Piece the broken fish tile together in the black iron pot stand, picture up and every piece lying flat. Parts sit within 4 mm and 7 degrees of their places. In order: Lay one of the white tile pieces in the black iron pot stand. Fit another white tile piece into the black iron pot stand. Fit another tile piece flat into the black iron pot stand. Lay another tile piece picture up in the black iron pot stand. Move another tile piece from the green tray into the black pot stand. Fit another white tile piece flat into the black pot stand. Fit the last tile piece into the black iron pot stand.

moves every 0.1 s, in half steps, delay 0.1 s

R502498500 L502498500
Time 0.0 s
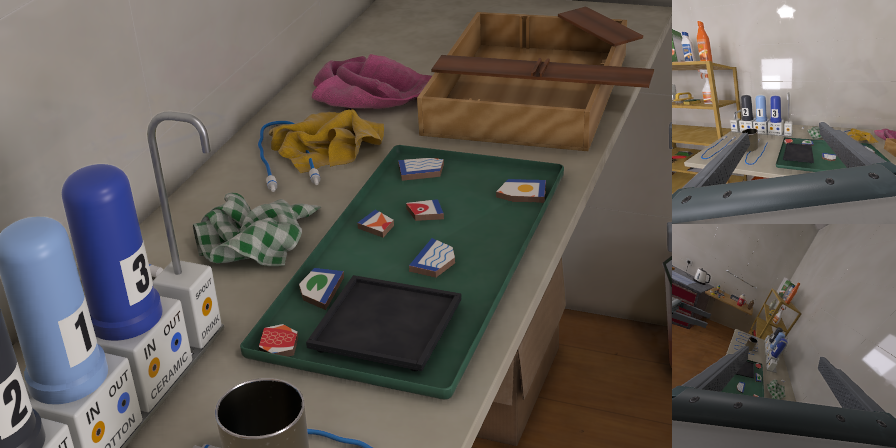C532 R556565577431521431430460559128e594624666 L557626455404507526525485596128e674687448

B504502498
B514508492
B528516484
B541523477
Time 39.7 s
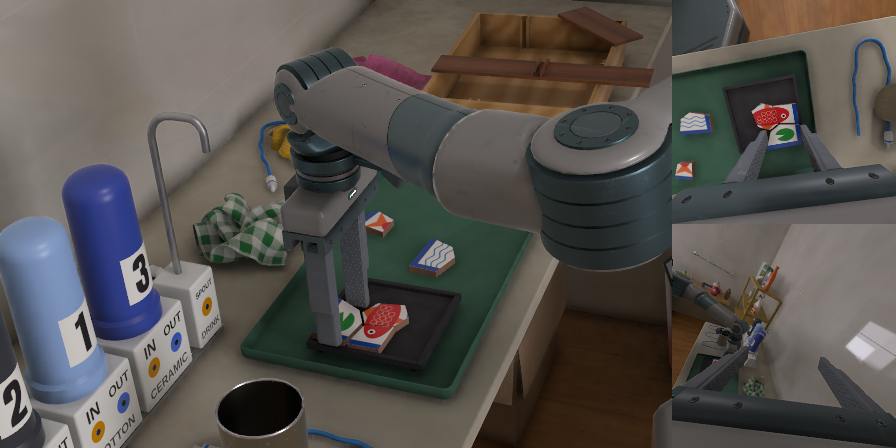C532 R524565579422521441438460568128e574624662 L484680488500600500457500410060e537605421

hold
L502492500
hold
hold
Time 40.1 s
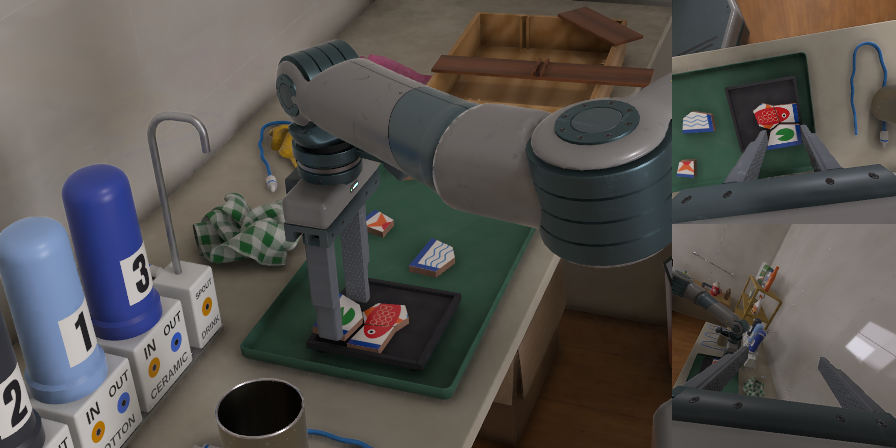C532 R524565579422521441438460568128e574623662 L484678488499600499458499409060e537604421

hold
L502502500502502500500
L502506500
L502510500
L500512500500502500500
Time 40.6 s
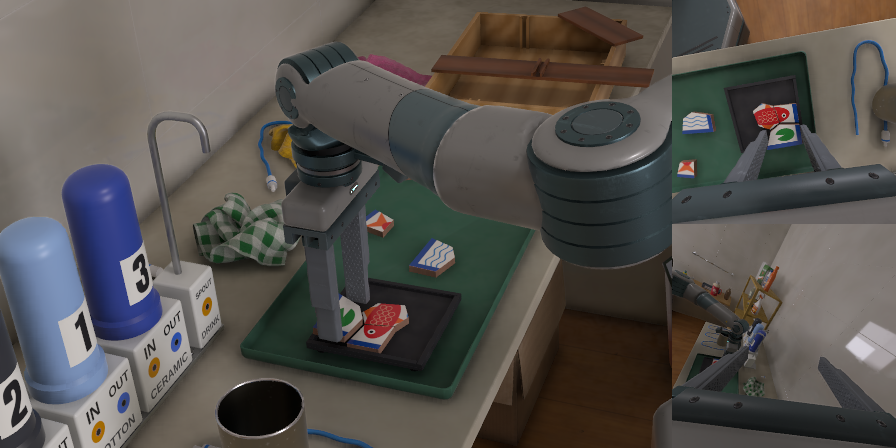C532 R524565579422521441438460568128e574623662 L484679488500600500457500410060e537604421

L500510500
L500508500
hold
hold
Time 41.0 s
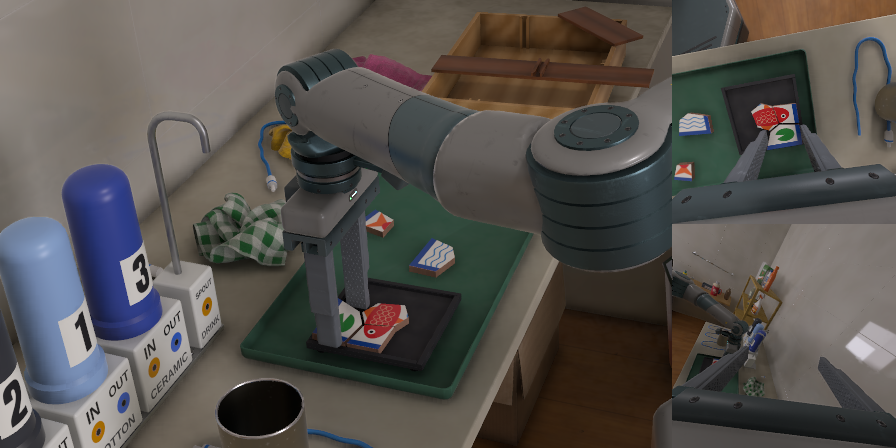C532 R524565579422521441438460568128e574623662 L484680488500600500456500410060e537605421

L502498500
L502492500
L502488500500498500500
L504484500500496500500
L504484502
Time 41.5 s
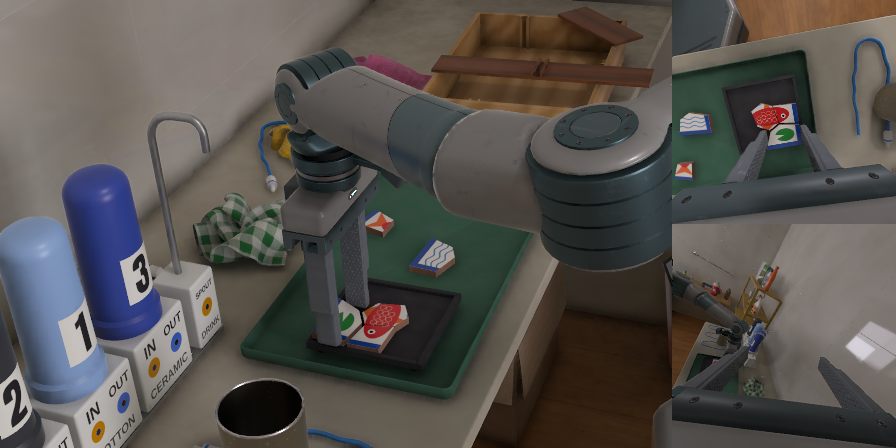C532 R524565579422521441438460568128e574624662 L484680487500600500457500410060e537605421

hold
L502492500
L502494500
hold
